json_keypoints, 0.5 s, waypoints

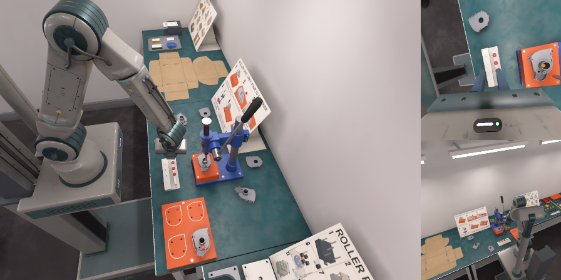R 372 19 153, -10 32 -94, 98 -11 -14, 24. Camera 398 -526 888, 16 62 -77, 98 -22 2
{"arm": {"points": [384.3, -19.2, 265.8, 350.6, 21.6, 155.9, 394.1, 16.9, 149.7]}}

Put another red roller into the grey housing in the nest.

{"arm": {"points": [346.6, -124.6, 154.8, 340.0, -22.6, 88.1, 383.3, -31.5, 85.0]}}
